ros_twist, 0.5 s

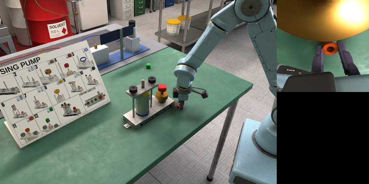R 454 13 16, -1 0 -100, 44 -90 0, 29. Base. Camera 241 816 693, 38 -71 -59, -88 -48 0

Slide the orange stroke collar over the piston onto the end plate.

twist: {linear: {x: 0.001, y: 0.000, z: 0.098}, angular: {x: 0.00, y: 0.00, z: 0.00}}
gripper: {position: 0.019}
cmd_vel: {linear: {x: 0.000, y: 0.000}, angular: {z: 0.000}}
